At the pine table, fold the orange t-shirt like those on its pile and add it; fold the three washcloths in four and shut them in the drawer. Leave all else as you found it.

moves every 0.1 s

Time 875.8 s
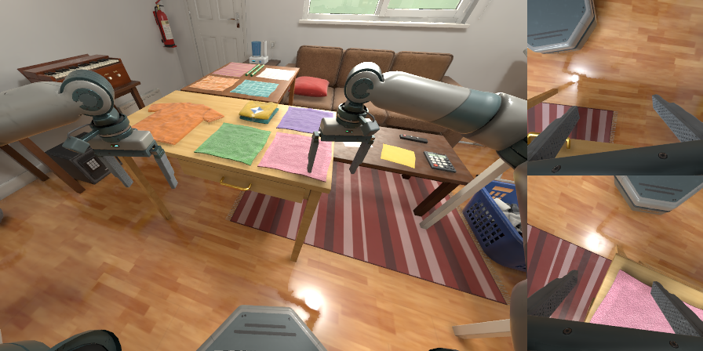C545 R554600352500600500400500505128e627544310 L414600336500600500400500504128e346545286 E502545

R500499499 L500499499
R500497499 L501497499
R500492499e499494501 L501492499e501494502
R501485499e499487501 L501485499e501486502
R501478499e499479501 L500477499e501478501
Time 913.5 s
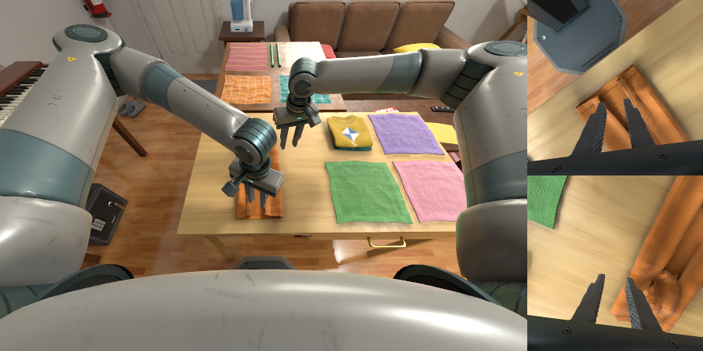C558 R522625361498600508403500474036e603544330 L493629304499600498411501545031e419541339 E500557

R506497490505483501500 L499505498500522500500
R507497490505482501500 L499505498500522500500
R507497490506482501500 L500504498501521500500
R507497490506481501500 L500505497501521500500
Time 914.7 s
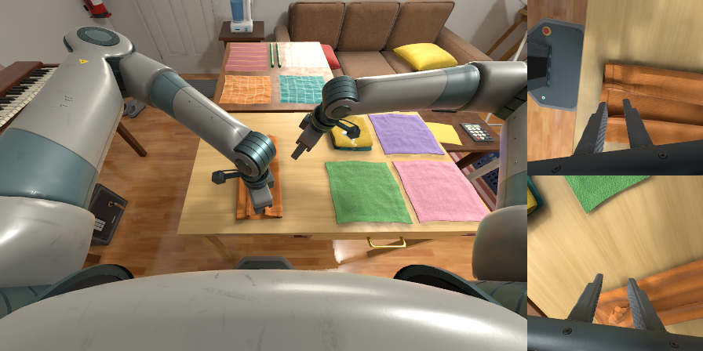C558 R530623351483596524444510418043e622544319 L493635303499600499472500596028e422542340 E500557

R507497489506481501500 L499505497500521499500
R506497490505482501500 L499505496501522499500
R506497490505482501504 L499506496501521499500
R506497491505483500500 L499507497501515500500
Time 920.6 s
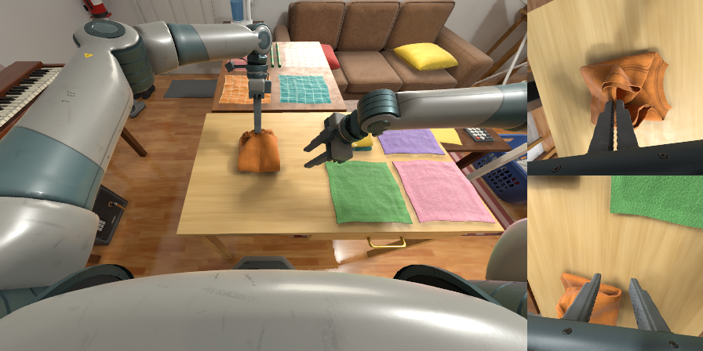C558 R536621343466591525495525403050e639544303 L493616371499593464501536593006e429541340 E500557

L499516517498500500500
L499517514498500500500
L499517513498500500500
L499518511497500500500
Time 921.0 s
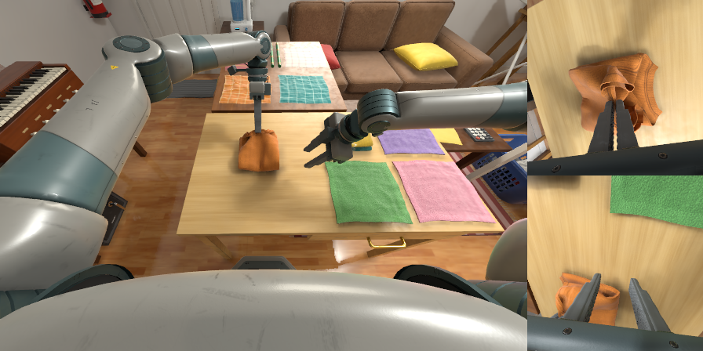C558 R536621343466591525495525403050e639544303 L493622377499592461501539592006e436547341 E500557

L499517510
L499517508498500500500
L499516506498500500500
L499515504498500500500
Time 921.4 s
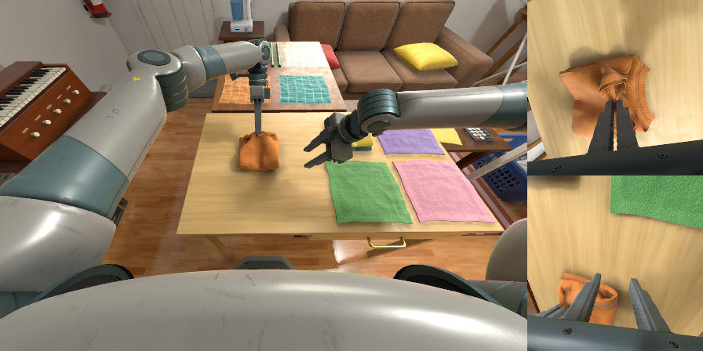C558 R536621343466591525495525403050e639544303 L493628380499591458501542591006e443553341 E500557

L499514503498500500500
L499509502
hold
hold
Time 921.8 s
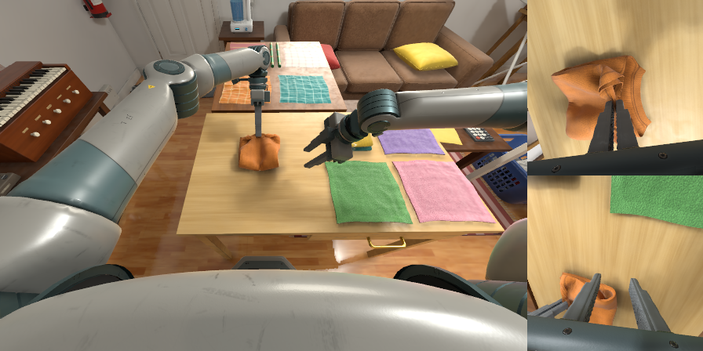C558 R536621343466591525495525403050e638544303 L493632381499590456501544590006e447556340 E500557

hold
L499499498
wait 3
L498498497
hold
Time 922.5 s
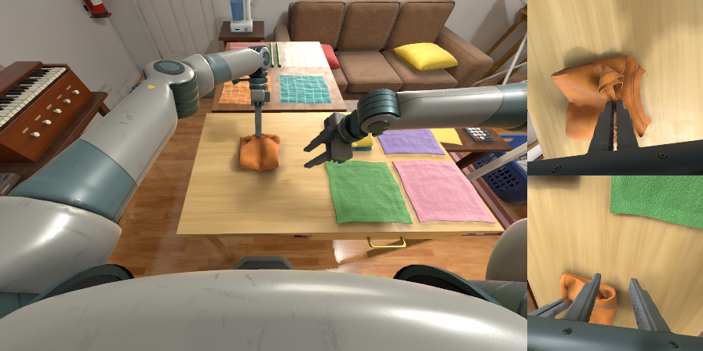C558 R536621343466591525495525403050e639544303 L493632381499590456501544590006e447556340 E500557

hold
hold
L500499499
hold
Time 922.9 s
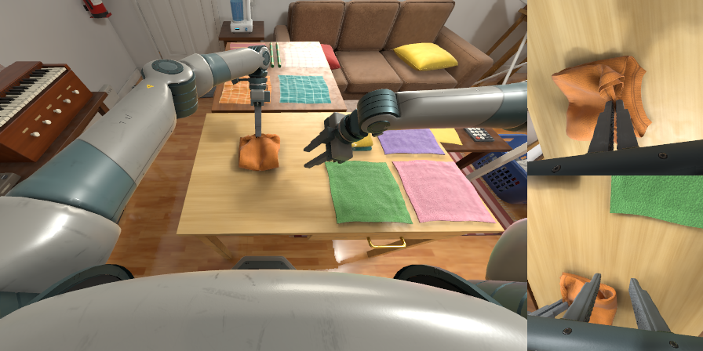C558 R536621343466591525495525403050e639544303 L493632381499590456501544590006e447556340 E500557

hold
L499502499
L498505500
L499507501
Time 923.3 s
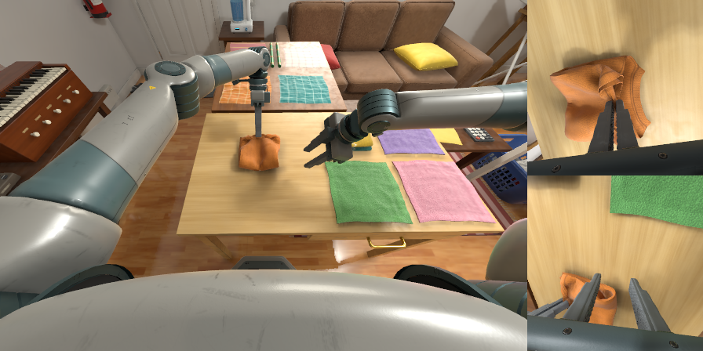C558 R536621343466591525495525403050e639544303 L493633381499590456501544590006e448557340 E500557

L499507502500500500509
L499505501501500500500
L499502499503500500513
L498500497504500500500
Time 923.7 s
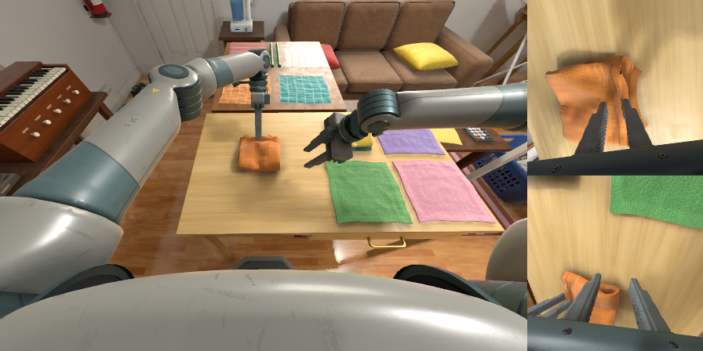C558 R536621343466591525495525403050e638544303 L493635382499591458501542591026e449558340 E500557

L498498497505500500500e485493502
L499498496504500499500e488492502
L500498497504500499500e490492501
L499499500504500499500e492496500
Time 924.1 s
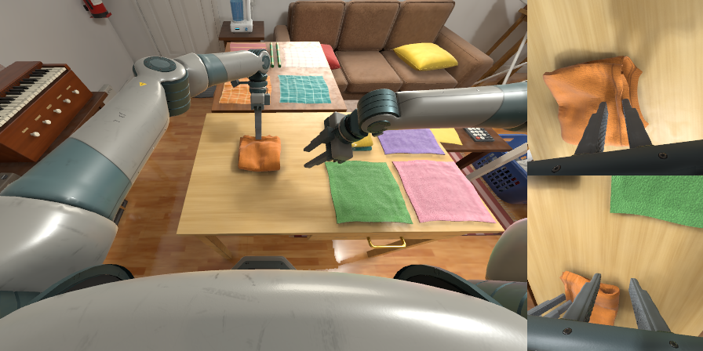C558 R536621343466591525495525403050e639544303 L493635382500593462501538593026e443555340 E500557

L499499504505500500500
L499500508506500500500
L499500510507500500500
L499500512508499500500
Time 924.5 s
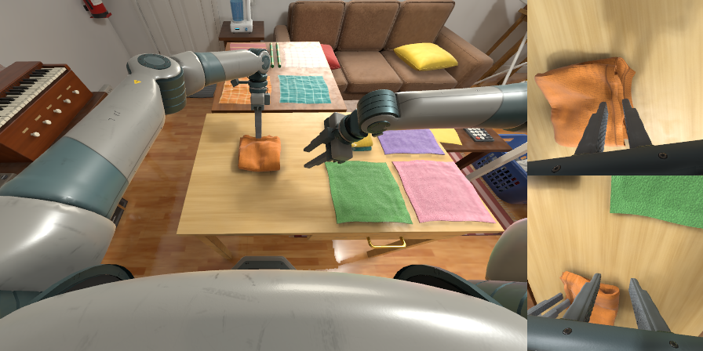C558 R536621343466591525495525403050e639544303 L493636385500595469501531595026e440554341 E500557

L499500513509500500500
L499500514510500500500
L499501514510500499500
L499501514510500499500
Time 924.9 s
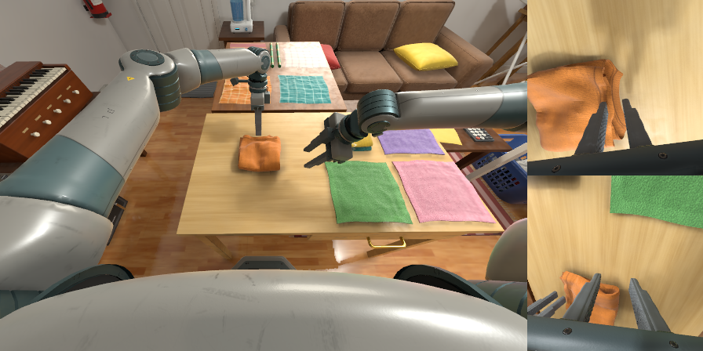C558 R536621343466591525495525403050e639544303 L493636390500598480501520598026e438552341 E500557

L499501514510500499500
L500500513509500500500
L500500512509500500500
L500500510507500500500
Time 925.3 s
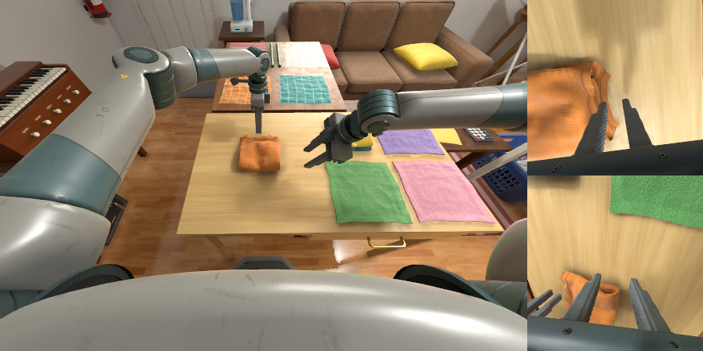C558 R536621343466591525495525403050e639544303 L493637395500600490501510600026e436551341 E500557

L499499509507500500500
L499495506505500500500
L499490504504500500500e499491500
L499485502503500500500
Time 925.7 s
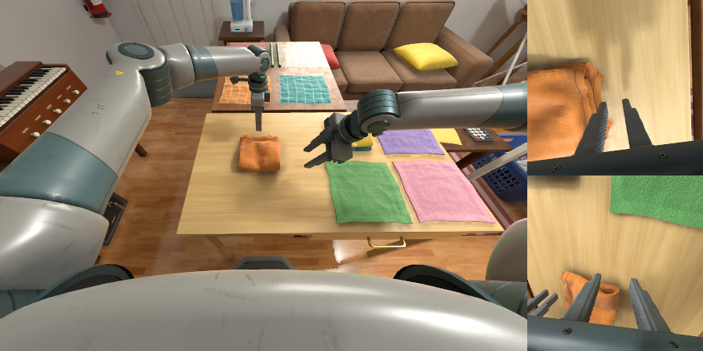C558 R536621343466591525495525403050e639544303 L493635397500600496501504600026e434549341 E500557

L499482501503500500500
L499481501503500500500
L499483501503500500500
L499489500
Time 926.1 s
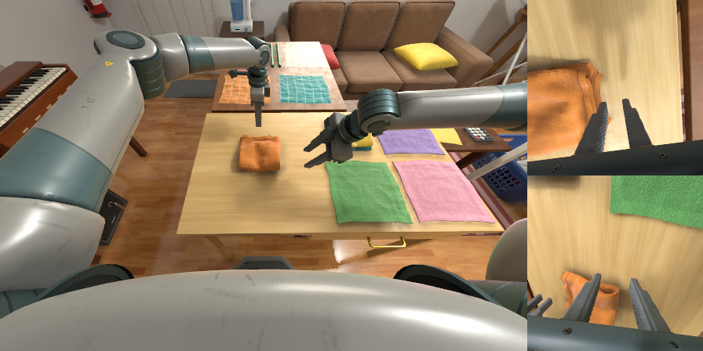C558 R536621343466591525495525403050e639544303 L493629398500600500501500600026e432544341 E500557

hold
hold
hold
R493499499502500499500 L499498493
R487498499504501499500 L499497487500500499497
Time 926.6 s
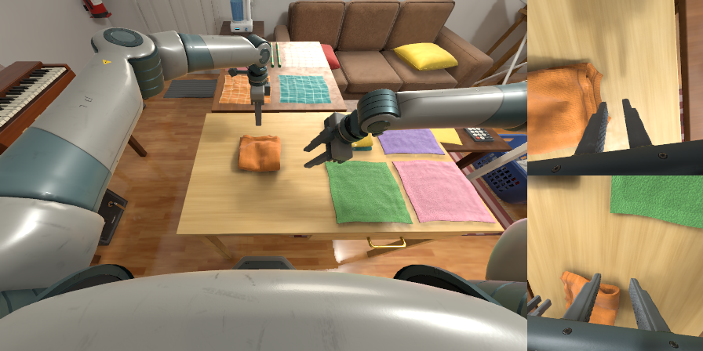C558 R536621343466591526495526403050e638544304 L493628397499600500501500600026e432543340 E500557

R481498499505501498500 L499496482
R478497499506501498503 L498496480
R477498498506501498500 L498496478500500500500
R476498498506502498500 L499496478e492492499
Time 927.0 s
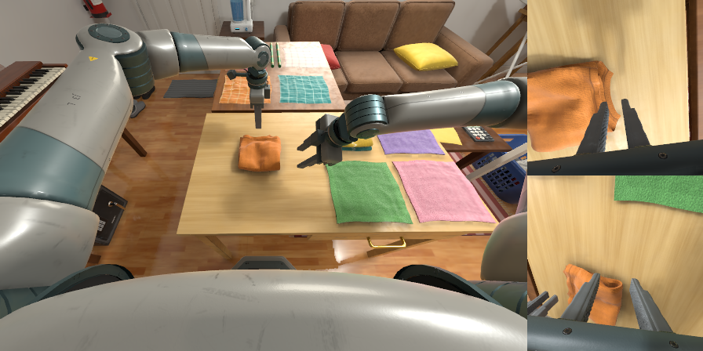C558 R530621343468590531494531405053e632545310 L493628392500600500501500600023e427541340 E500557

R476499498507502498500 L499497478
R475499498508502497500 L500498478500500500497
R475500498508502497500 L499500479
R474500497509501497500 L498501480
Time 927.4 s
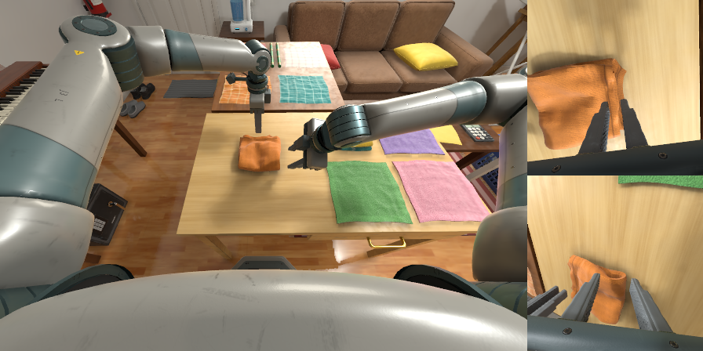C558 R521621342472587540493540409053e622547319 L493627384500600501501499600020e423538339 E500557

R475501497509502497500 L498503482
R475501497509502497500 L499504483
R476502497509502497500 L500505485
R477503497509502497500 L500506487
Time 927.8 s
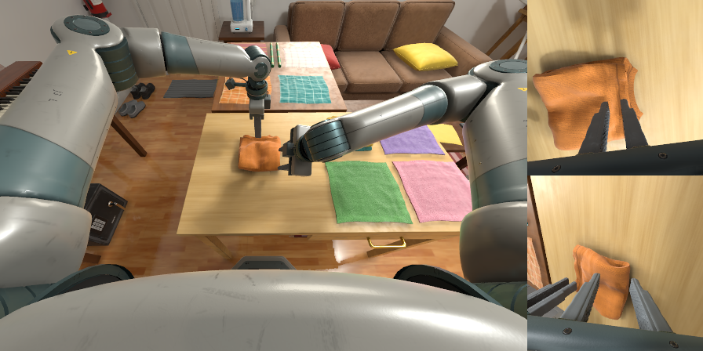C558 R513621342476584549493549413053e609550327 L493629379500600501501499600020e421538339 E500557

R478504496510502496500e456512521 L500508489499500500497
R479503496510502496503e455511519 L499509491
R480504496510502496500e454514516 L499511492
R482504496510502497500e458514513 L499511494
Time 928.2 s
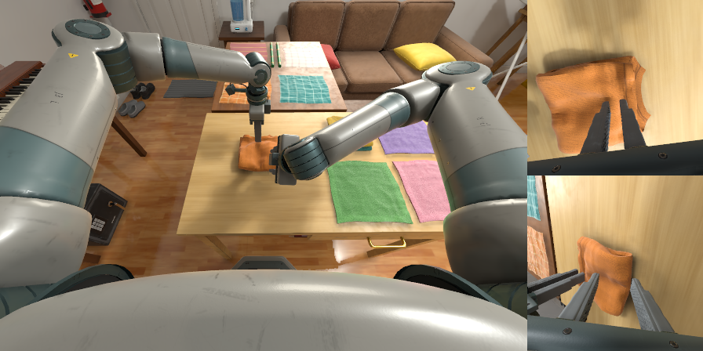C558 R506623341481578559493559420056e594555334 L493632376500600500501500600017e420540339 E500557

R484505496510502497500 L500512495
R485506496510502497500 L500512496
R486507497510502496500 L500511497501500500497
R487507497511502496500 L500511498
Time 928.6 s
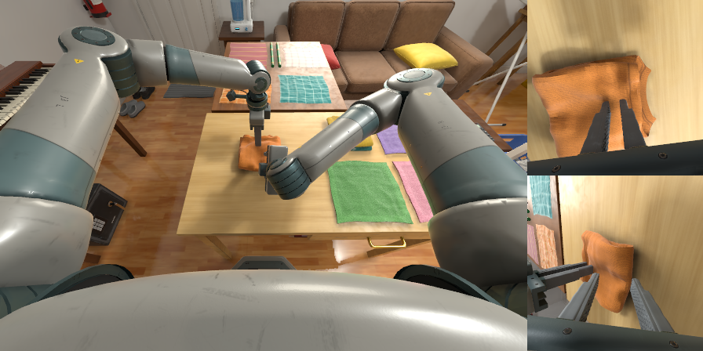C558 R500625340486572568494568427056e579560338 L493636374500600500501500600015e420542339 E500557

R489507497510503496500 L500511498
R490506497510503497500 L500510498e504505501
R492506498509502497500 L500506499
R493507498509502497503
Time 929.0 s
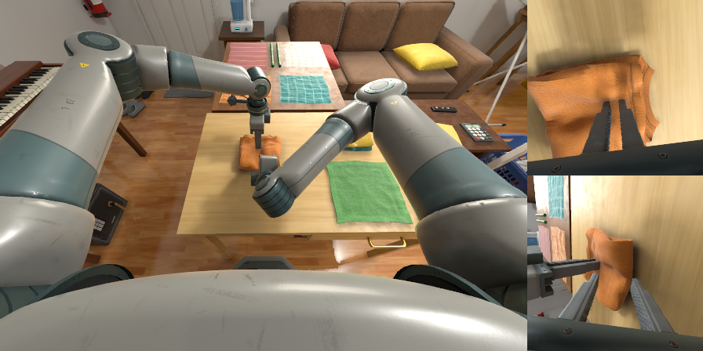C558 R497627339490564576495576435056e567566338 L493640374500600500501500600014e421544339 E500557

R494507498509502497500e467504500
R494507498509502497500e461491502
R494506498509502497500e454479503
R496505499508502497500e451469502
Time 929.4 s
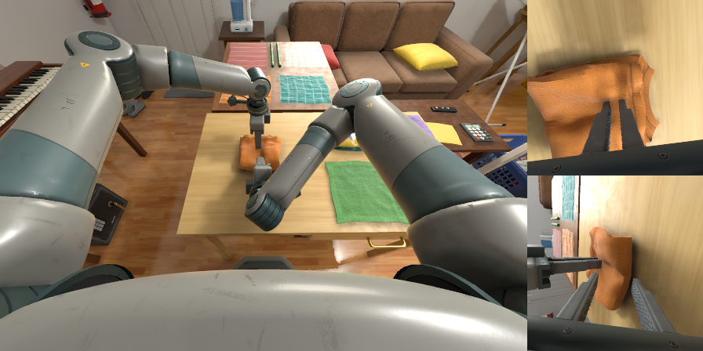C558 R495631339495555583496583445059e554565339 L493640374500600500501500600014e421544339 E500557

R498505500507502497500e451469499
R499504501507502497500e454472497
R500505501506502497500e459478495
R500504501506501497500e463484493
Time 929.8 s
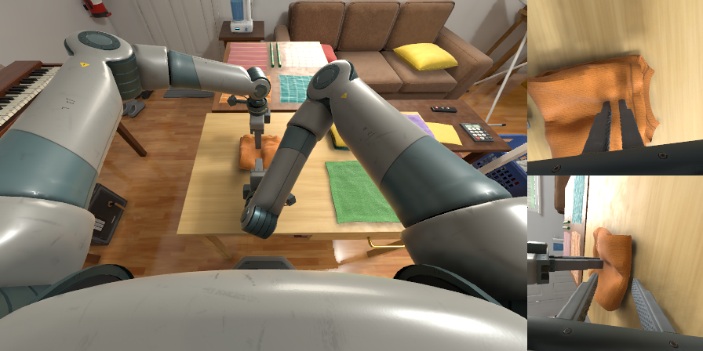C558 R494632339498549587498587451059e537556338 L493640374500600500501500600014e421544339 E500557

R500503501505501498500e467486492
R500503501505501498500e472490493
hold
hold
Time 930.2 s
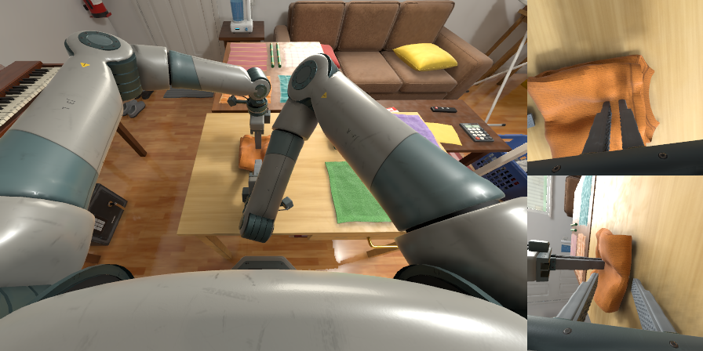C558 R494634340500543591500591457059e527553336 L493640374500600500501500600014e421544339 E500557

hold
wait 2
R501499499
R502499499 L501499500
L502499500
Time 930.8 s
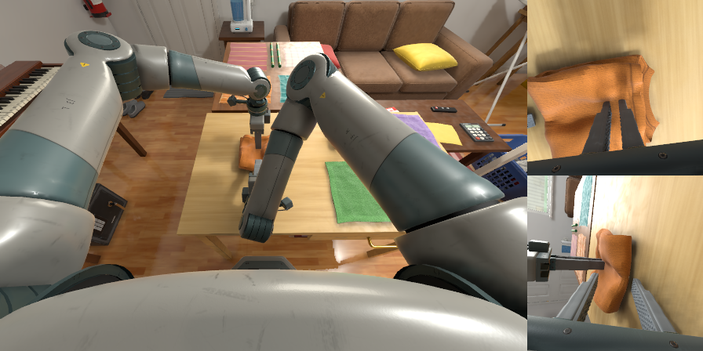C558 R494634340500543591500591457059e526553336 L493640374500600500501500600014e421544339 E500557

hold
hold
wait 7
R501500502
R501501505
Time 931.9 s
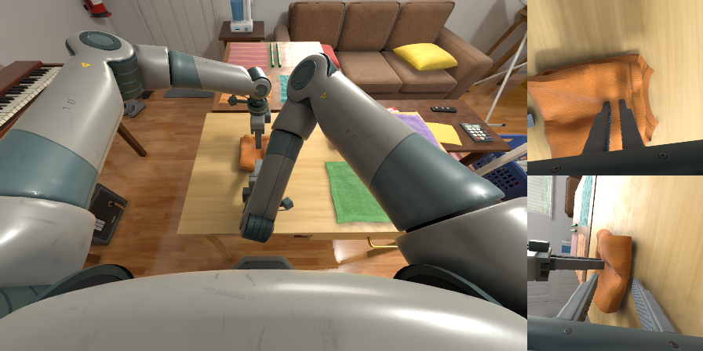C558 R494634340500543591500591457059e527552336 L494640374500600500501500600015e421544339 E500557

R501501508
R500501508
R500500508
R501500509e503492501
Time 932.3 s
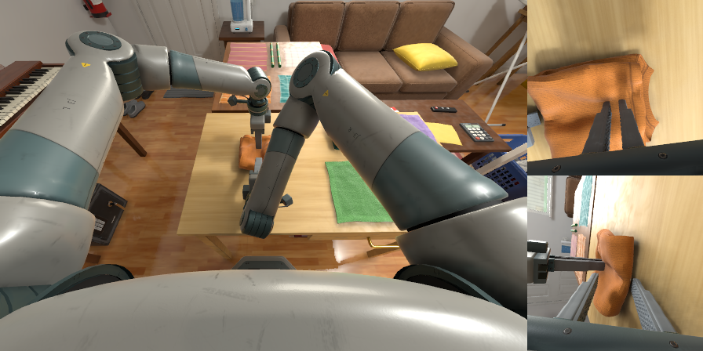C558 R494635343500543590500590457059e528551336 L494640374500600500501500600015e421544339 E500557

R501500509e504494501
R501500509e504494501
R501500509
R501500510
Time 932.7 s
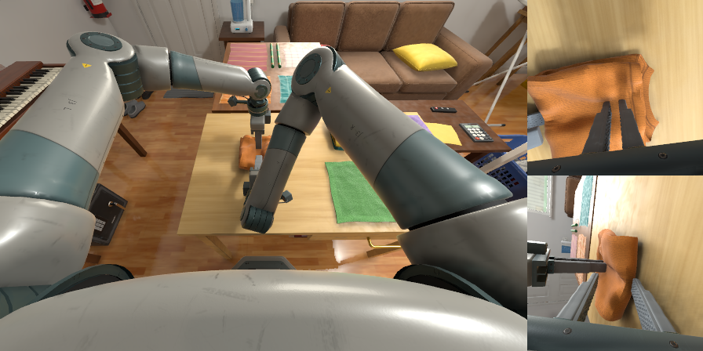C558 R494635346500543590500590457059e529550337 L494640375500600500501500600014e421544340 E500557

R501500510
R500500510
R500500510
R500500510e511501503
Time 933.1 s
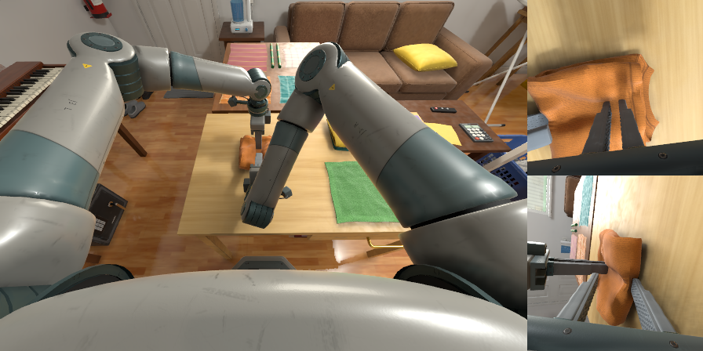C557 R494635349500543590500590457059e531548337 L494641375500600501501499600014e421545340 E500557

R501500511e514506505
R501500511e517506504
R501500511e513503503
R500500510e509501502
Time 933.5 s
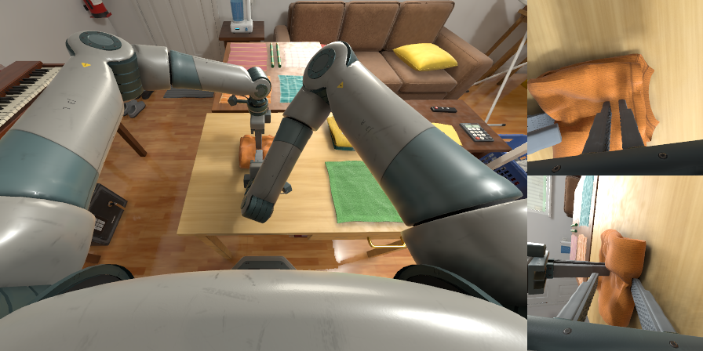C558 R494635352500543590500590457059e535549338 L494640375500600501501499600014e421544340 E500557

R500500511
R500500510
R500500508
hold
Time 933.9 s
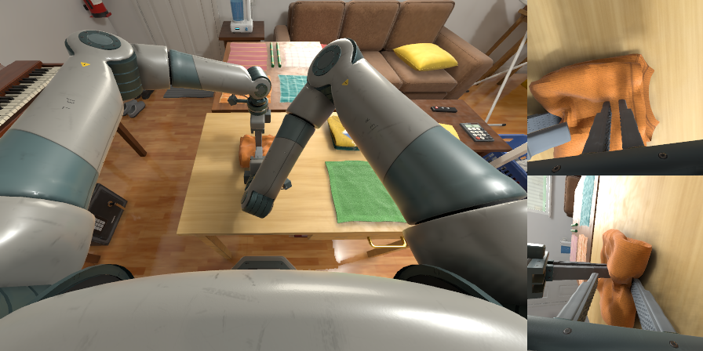C558 R494634356500543590500590457059e537548339 L494639375500600501501499600014e421544340 E500557

hold
hold
hold
R501500499499500500500
R501500497497500500500
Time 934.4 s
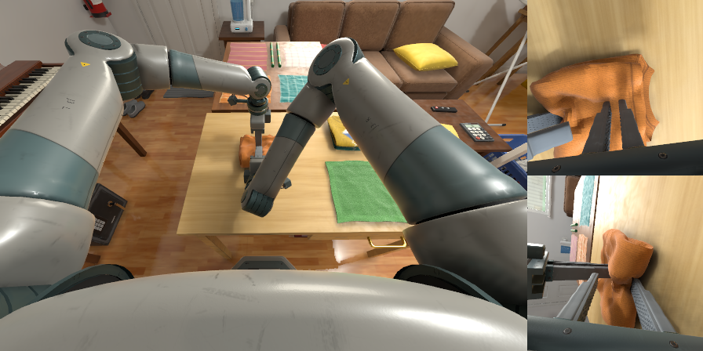C558 R494634356500544590500590456059e537547339 L494639375500600500501500600014e421544339 E500557

R501501495495501500500
R501501492493500500500
R500501491492500500500
R500501490491500500500
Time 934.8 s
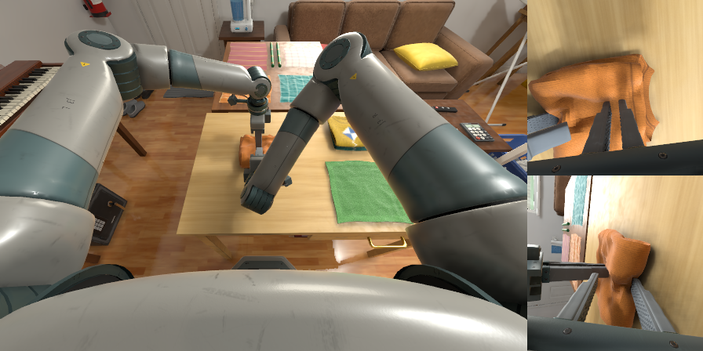C558 R494635354500550586500586450058e540545339 L494639374500600500501500600014e421544339 E500557

R500501490491500500500
R500501490491500500500
R500501491491500500500
R500501492492500500500e509491501
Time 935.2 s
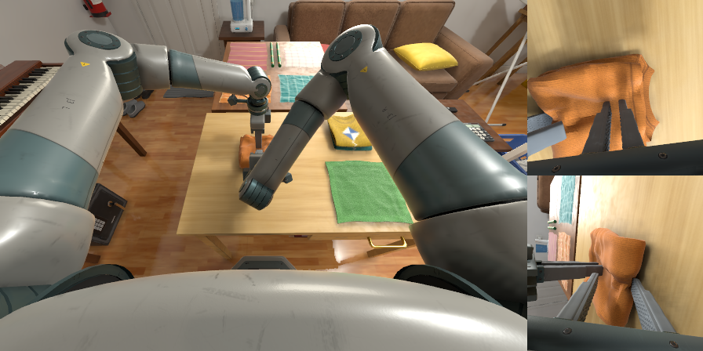C558 R494635351501559581499581441059e543543339 L494639374500600500501500600014e421544339 E500557

R500501493493500500500e508491501
R501500494494500500500
R501500495 L500500499
hold
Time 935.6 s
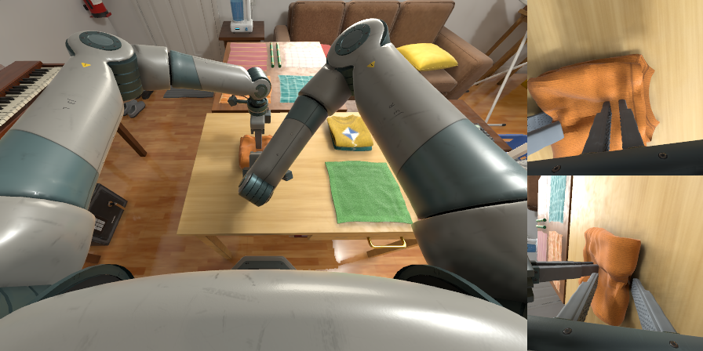C558 R494636350501564577499577436059e545541339 L493640374500600500501500600014e421544339 E500557

hold
R500499499
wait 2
R500500502499500500500
R500500504
R500500507498500500500
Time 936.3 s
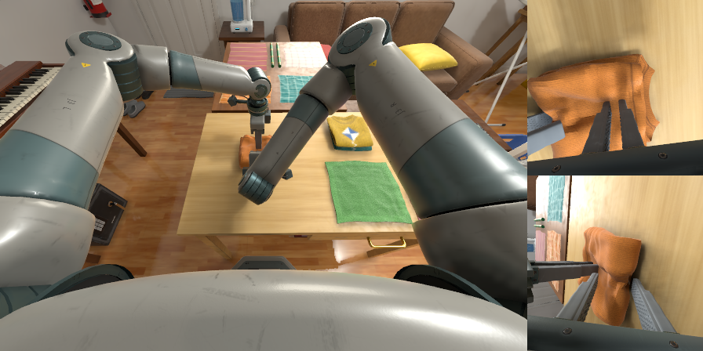C558 R494636350501565576500576435059e546540340 L493640374500600501501499600014e421544339 E500557

R501501508498500500500
R501501509498500500500
R501501508
hold
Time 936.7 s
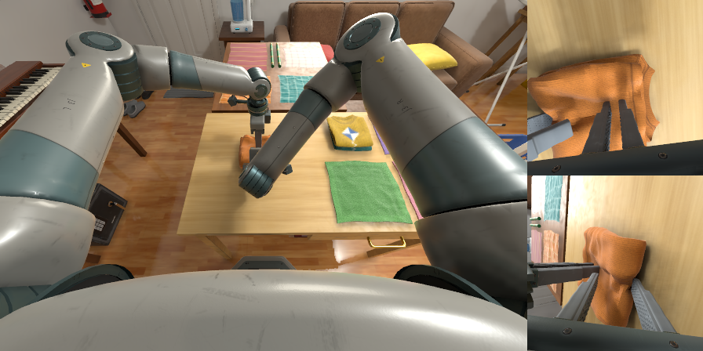C558 R494636353501567574500574433059e548539340 L493640375500600501501499600014e421544340 E500557

R500501503500500500493
R500502501
R500503498500500500493
R500503495
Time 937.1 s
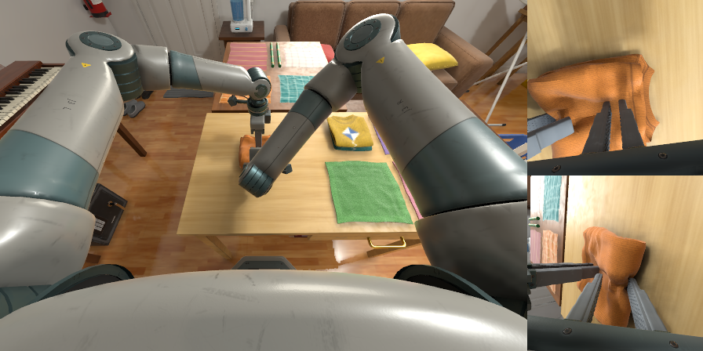C558 R494637353501567574500574433045e549539340 L493640374500600500501500600014e421544339 E500557

R500503495500500500491
R501503495
R501503496500500500490
R501503496501500500490
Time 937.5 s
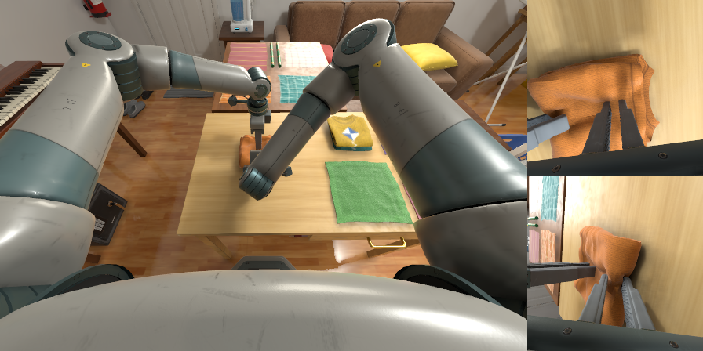C558 R494639352501567574500574433026e548541340 L493640374500600500501500600015e421544339 E500557

R500503496501500500493
R500503495
R500503495500500501491
R500503495500500501491
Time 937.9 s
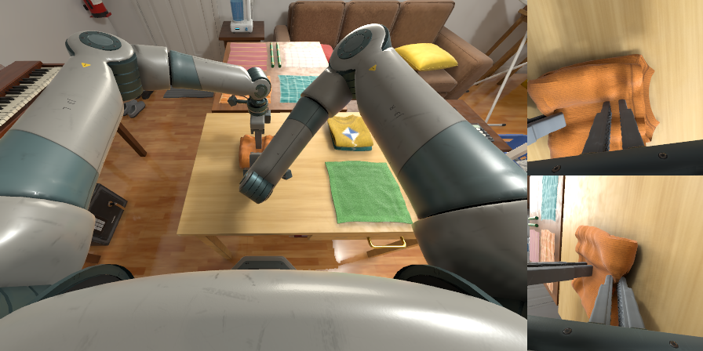C558 R494640351500567574499574433010e547543340 L493640374500600500501500600015e421544339 E500557

R501503496500500500495
R501503496500500500495
R500502496
R500502497
